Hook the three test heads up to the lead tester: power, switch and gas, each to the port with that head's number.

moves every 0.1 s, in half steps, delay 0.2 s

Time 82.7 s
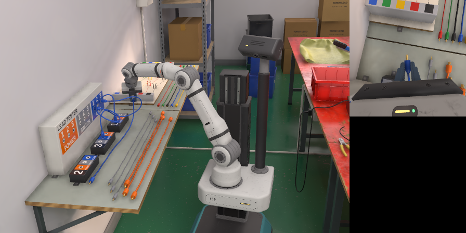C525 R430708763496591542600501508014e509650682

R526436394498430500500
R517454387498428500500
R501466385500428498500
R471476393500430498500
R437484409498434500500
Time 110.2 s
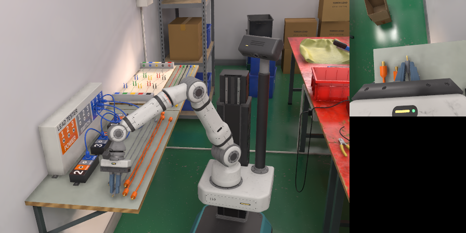C525 R429723561491590458402500520012e512646630

R509386558500536500500
R506396575500542500500
R506416592500546500500
R502436607500550500500
R501454615500552498500
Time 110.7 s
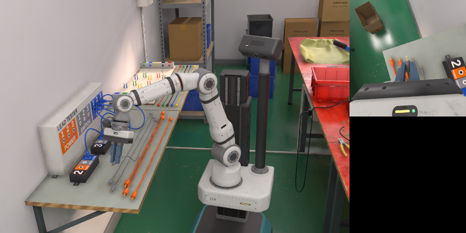C525 R431695573480590461410500544012e525640639

R499468619500554498500
R495476618502556500500
R489480620502556500500
R479482618502556500500
R467486615500556500500
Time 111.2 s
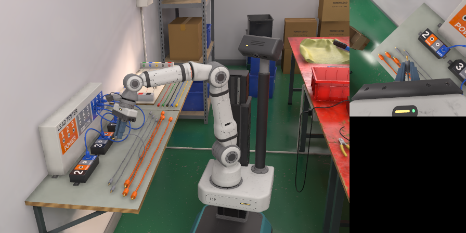C525 R431683602466590473440501580012e539637648

R454490609500554500500
R440492605502552498500
R427498599502548498500
R417502594502544500500
R410510589502540500500
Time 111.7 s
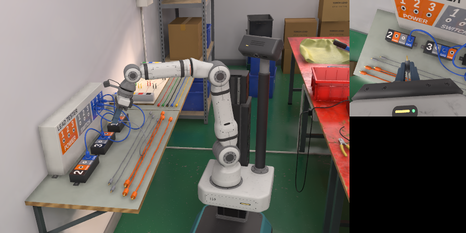C525 R422680631458590492484501599012e538637650

R404520584500536500500
R406536573500526500500
R416552558
R433556536502504502500
R453552518
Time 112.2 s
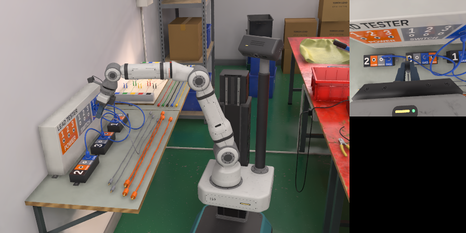C525 R400683653459591506517501599012e516642651

R473534505
R490516501
hold
hold
R500500500
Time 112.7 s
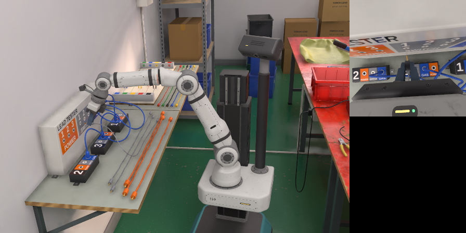C525 R389694658458590508519501598012e506646652

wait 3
R490500503
R479500505
R475500505
R479498503
R484498502
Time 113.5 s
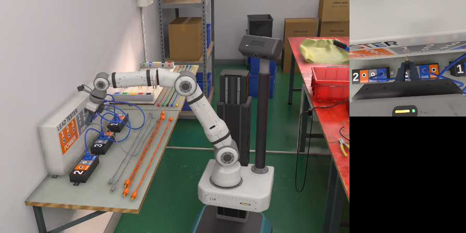C525 R386694659458590507519501598012e504647653

R488500502
R490500503
R490500503
hold
R494500501500500502500
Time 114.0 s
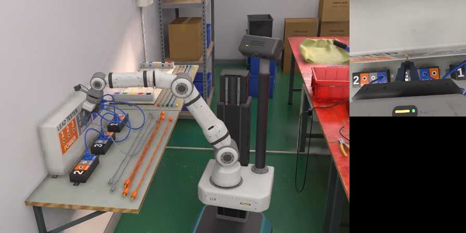C525 R383694659458590507519501598012e500650653

hold
R496500501
hold
R494500501
R488500502502500502500
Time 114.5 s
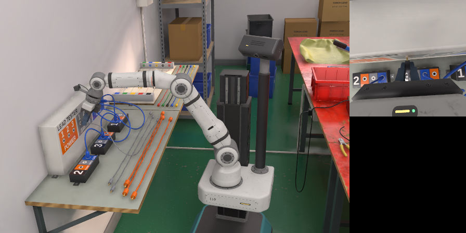C525 R382694659458590507519501598012e499650653

R479502505501500504500
R475502505
R473502507501500506500
R469502506501500508500
R473502507
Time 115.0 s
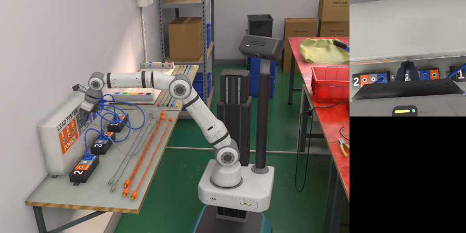C525 R381694659458590507519501598012e497651653

hold
R477502505
R492500503501500504500
R502500500500500500500
R504500501
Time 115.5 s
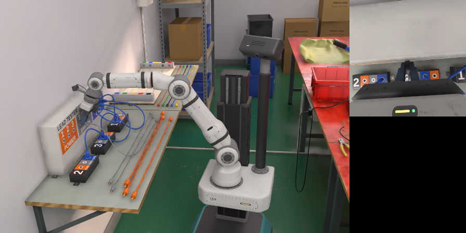C525 R380694660458590507518501598012e496652653

R506500501
hold
hold
hold
R502498500500500500500
hold
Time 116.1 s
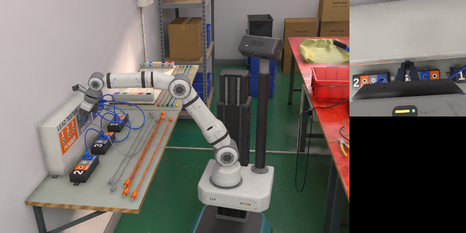C525 R380694660457590507518501598012e498651653

hold
hold
R500500500
hold
hold
hold
R500500500500500500510
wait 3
R502496500
R512480500
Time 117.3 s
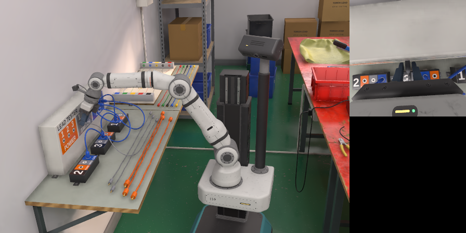C525 R380694660457590507518501598022e498651653

R524460499500500498500
R546440506502496496500
R564434520505490493500
R583452547512480487500
R592482572517468478500
